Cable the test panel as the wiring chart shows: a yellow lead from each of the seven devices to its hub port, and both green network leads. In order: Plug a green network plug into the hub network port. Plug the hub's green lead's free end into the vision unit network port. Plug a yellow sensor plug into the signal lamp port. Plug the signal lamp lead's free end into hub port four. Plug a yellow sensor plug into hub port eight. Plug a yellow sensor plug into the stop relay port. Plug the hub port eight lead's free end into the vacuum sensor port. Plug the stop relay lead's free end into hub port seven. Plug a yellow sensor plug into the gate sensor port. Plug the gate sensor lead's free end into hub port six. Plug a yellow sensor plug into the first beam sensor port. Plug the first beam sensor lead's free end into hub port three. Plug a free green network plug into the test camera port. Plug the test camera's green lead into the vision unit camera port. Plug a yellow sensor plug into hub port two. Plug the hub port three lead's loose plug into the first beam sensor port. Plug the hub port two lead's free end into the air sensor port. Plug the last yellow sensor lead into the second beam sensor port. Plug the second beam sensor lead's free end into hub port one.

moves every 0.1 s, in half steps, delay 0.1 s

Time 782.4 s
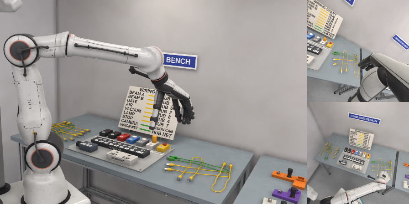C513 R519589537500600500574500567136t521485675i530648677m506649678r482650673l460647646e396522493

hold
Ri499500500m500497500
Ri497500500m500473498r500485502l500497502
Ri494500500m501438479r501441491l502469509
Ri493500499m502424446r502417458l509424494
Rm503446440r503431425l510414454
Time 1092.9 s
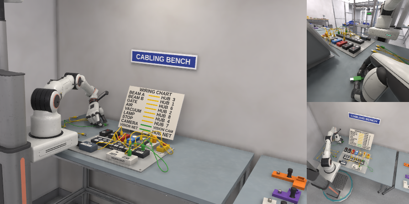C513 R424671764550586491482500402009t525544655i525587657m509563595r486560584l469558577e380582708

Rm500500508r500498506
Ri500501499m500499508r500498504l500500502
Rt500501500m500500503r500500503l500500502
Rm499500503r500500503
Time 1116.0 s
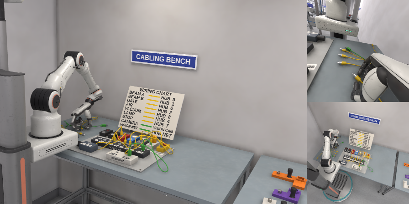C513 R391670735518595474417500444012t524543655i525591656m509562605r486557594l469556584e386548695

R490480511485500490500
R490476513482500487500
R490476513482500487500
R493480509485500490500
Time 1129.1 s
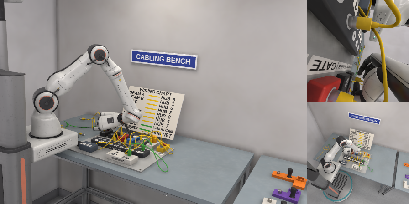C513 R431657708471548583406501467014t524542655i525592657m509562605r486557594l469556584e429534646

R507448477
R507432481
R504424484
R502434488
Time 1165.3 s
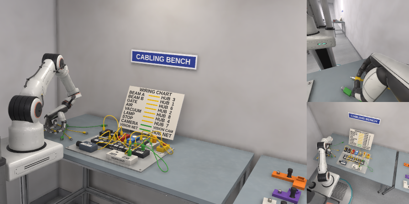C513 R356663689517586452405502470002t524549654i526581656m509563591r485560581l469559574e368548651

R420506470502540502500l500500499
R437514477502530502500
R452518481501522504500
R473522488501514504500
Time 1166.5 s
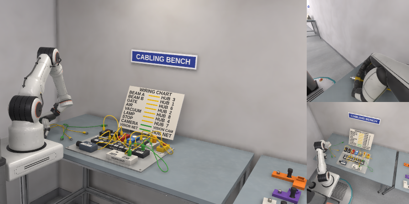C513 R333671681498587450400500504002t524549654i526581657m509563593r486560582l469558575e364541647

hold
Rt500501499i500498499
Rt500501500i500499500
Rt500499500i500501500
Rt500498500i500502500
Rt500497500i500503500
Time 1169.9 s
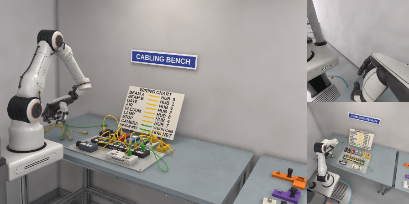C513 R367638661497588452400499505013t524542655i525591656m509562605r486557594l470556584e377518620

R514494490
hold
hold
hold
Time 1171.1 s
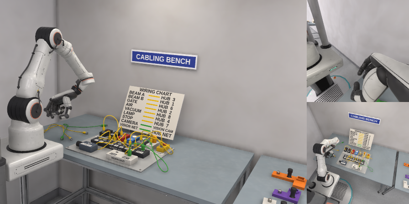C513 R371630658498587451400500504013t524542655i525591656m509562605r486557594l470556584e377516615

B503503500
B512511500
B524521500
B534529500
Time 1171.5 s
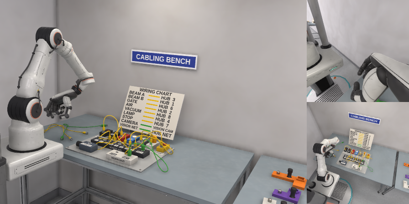C513 R371630660498587451400500504013t524542655i525591656m509562605r486557594l470556584e376516618

B537532500
B534530500
B525523500
B513512500
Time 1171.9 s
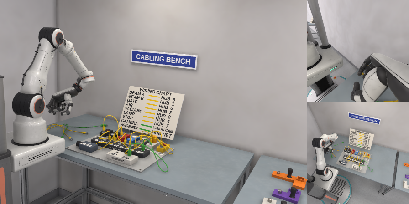C513 R367630681498587450400500504013t524542655i525591656m509562605r486557594l470556584e372516637

hold
hold
hold
hold
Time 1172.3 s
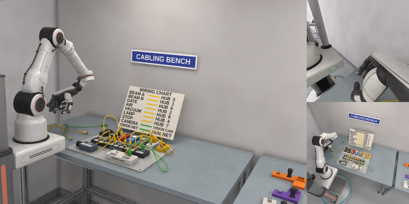C513 R366630684498587450400500504013t524542655i525591656m509562605r486557594l470556584e371516641

hold
hold
R495500509502506498500
R486504524504514499500
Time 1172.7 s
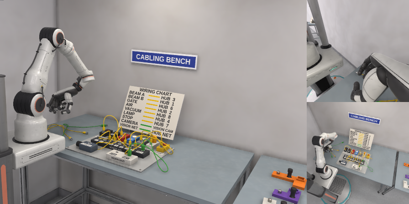C513 R366630685498587450400500504013t524542655i525591656m509562605r486557594l470556584e371516641

R477508545508524497500
R470510566511536496500
R465510588513546494500
R466508606517554494500
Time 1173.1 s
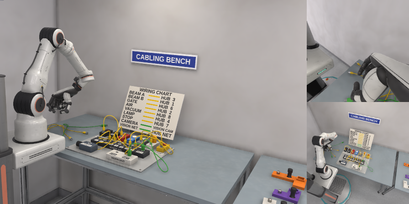C513 R361632695492589455402502522013t524542655i525591656m509562605r486557594l470556584e371516642

R473504613517558494500
R483500617517560494500
R493496616519560497500
R503492618519562497500
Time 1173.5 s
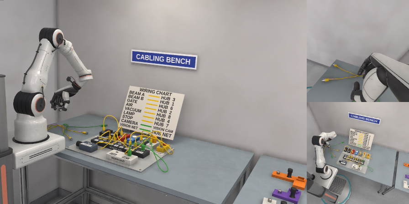C513 R355634720481593469420503559013t524542655i525591656m509562605r486557594l470556584e370517643

R514488613516562498500
R522484608516562498500
R533480606516562500500
R540478601516562500500
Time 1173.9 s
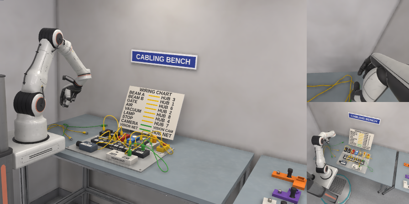C513 R357633746472595489454497588013t524542655i525591656m509562605r486557594l470556584e369517644

R549478594516560500500
R554478587516560500500
R563478580514558500500
R568480571512556498500
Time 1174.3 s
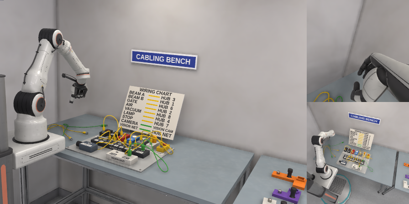C513 R367629769470595511496488599013t524542655i525591656m509562605r486557594l470556584e369518645

R574480563513554496500
R577478556513552494500
R578478548511550492500
R581480542511550492500
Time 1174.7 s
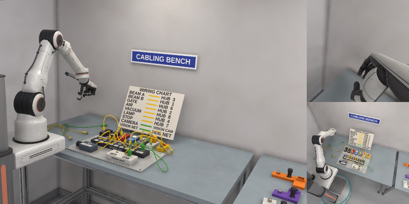C513 R383625784479594528534480592013t524542655i525591656m509562605r486557594l470556584e368519648

R580476536511550492500
R579476530511550494500
R575476523513552496500
R575480515514554500500
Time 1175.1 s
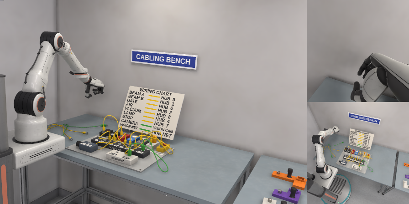C513 R401622792495592540564472572013t524542655i525591656m509562605r486557594l470556584e368522652

R570486506514554504500
R565490499513556506500
R560496491513558506500
R553500484513556506500
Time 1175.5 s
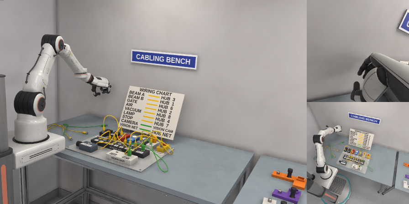C513 R417619795509587548587470538013t524542655i525591656m509562605r486557594l470556584e367526657

R548504477513556508500
R541510472513556508500
R532516464511556508500
R524518461511554510500
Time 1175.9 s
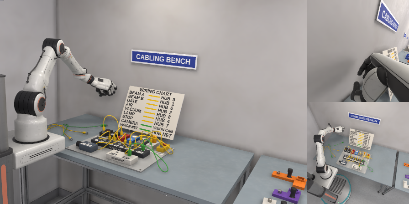C513 R428620791524583550597475496013t524542655i525591656m509562605r486557594l470556584e366531663

R516522458511554510500
R509528453509556509500
R499532449507556509500
R489534448507554509500
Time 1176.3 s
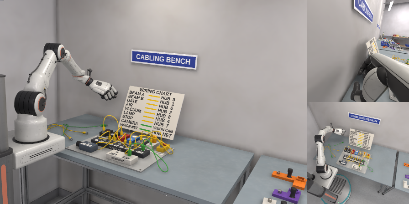C513 R432625782537582545589484456013t524542655i525591656m509562605r486557594l470556584e365538670

R478538446506554511500
R470540445506554511500
R461542448504552511500
R455546451502550510500
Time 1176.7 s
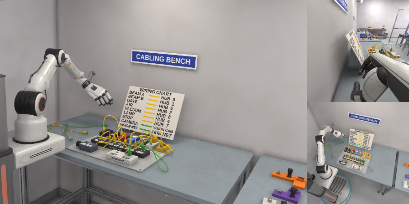C513 R428633770546582533565494424013t524542655i525591656m509562605r486557594l470556584e364546675

R456552457502544510500
R463556466501534508500
R475560476499522506500
R486562484499514504500
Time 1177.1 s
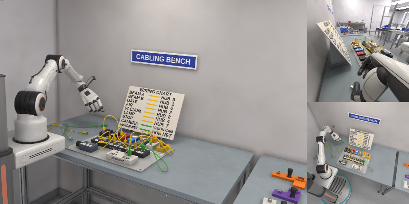C513 R419644761549585520538500408013t524542655i525591656m509562605r486557594l470556584e363555681

R497558492499508504500
R505554495
R508544499
R508534499
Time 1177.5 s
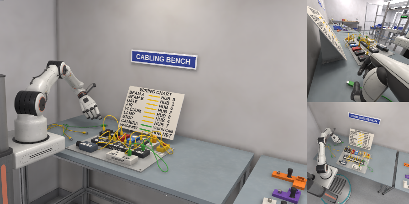C513 R418657759549586516531499405013t524542655i525591656m509562605r486557594l470556584e363563684

R506522499502500500500
R505512497
R503504496
R500500498
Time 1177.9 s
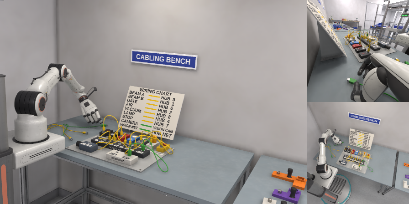C513 R419663759549586516531500405013t524542655i525591656m509562605r486557594l470556584e364567686

hold
hold
R506504499
R512512502
R518520503500502500500
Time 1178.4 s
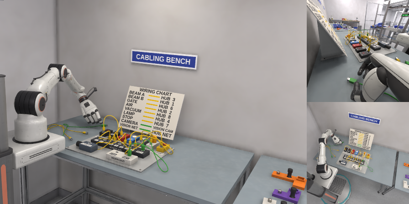C513 R419664759549586516531500405013t524542655i525591656m509562605r486557594l470556584e364568686

R518524505
R514524502500502500500
R506520499
R502514498
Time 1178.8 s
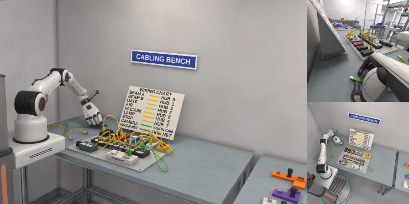C513 R423669761549586515530500405013t524542655i525591656m509562605r486557594l470556584e366574687

R500508498
R500502498
Ri500499500
hold
Ri500499501
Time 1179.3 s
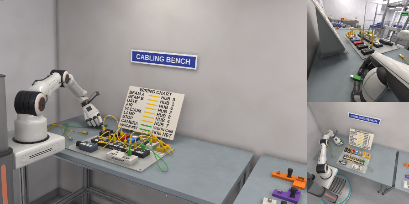C513 R423671761549586515530500404012t525543654i525590656m509562605r486557594l470556584e366576688

Rt500502501i500498501
Rt499504501i500496501
Ri500495500
Rt499504500i500495500
Ri501495500
Ri501495500
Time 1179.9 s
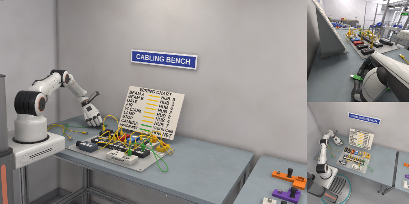C513 R423671761549586515530500405005t525547655i525585657m509562605r486557594l470556584e366576688

Rt499503500i500495500
Rt500500499i500499499
Rt500502498i500498498m500500498r500501498l500500498
Rt500504498i501496497m500500495r500500496l501500496
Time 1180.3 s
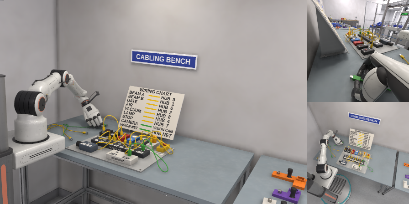C513 R423671761549586515530500405003t525548654i526582657m509562605r486557594l470556584e366576688

Rr500500496
Rt500505499i501495499m500500495r500500496l501501496
Rt500505499m500500496r500500496l501501496
Ri501495498m500500496r500500496
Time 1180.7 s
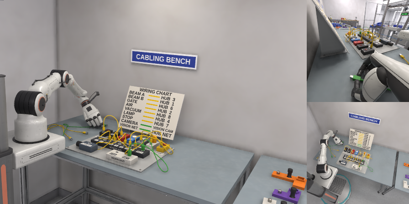C513 R423671761549586515530500404002t525548654i526581656m509562599r486557588l470556579e366576688

Rt500506499i501495498m500500496r500501496l500501497
Rt500508497i501493496m500500496r500501496l500501497
R503498496t501515494i502486493m500501497r499501497
R503494496t502523489i504479487m500501497r499502498l500501498
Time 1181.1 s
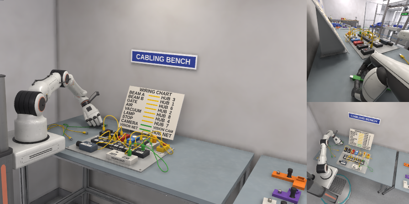C513 R423671761549586515530500404001t525549654i526581656m509562593r486558583l470558575e366576688

R501484496m500501497r499502498l500501498
R500472498t502519491i504481490m500501497r500502497l500501498
R500454498t502515493i503485492m500501496r500501497l500501497
R501440496t501510496i502489495m500501497r500501497
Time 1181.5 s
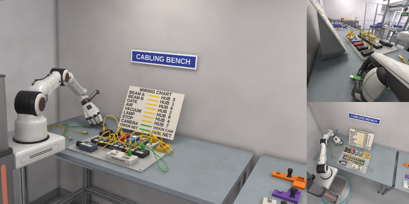C513 R423667761549586515530500405001t525550654i526581657m509564590r486560580l469559573e366574687

R500424498t501511495i502488494m500501499r499502498
R500418498t501514494i502486492
R501422496t502516493i503484491m500500501r500501500l500500501
R503432496t503519491i504482489
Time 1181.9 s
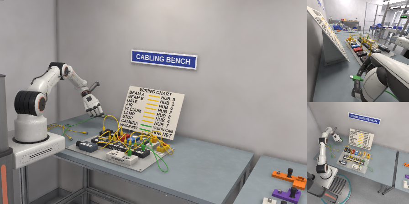C513 R423651761549586516530500405002t525550654i526581657m509565588r485561578l469560571e366565685

R501450496t503521490i504480488
R501466496t503523488i505478486
R500484498t503522489
Rt503518491i503481489
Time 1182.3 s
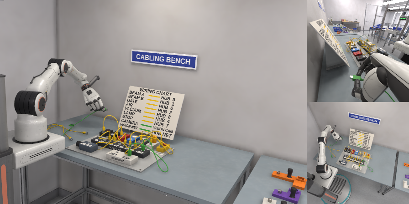C513 R423642761549586515530500405001t524550654i526581657m509564588r486561579l468560572e365559683

Rt502514494i503485492m500501498r499501498l500501499
Rt501510496i502489494
Rm500500499r500501499l501500500
Rm500499501r500500501
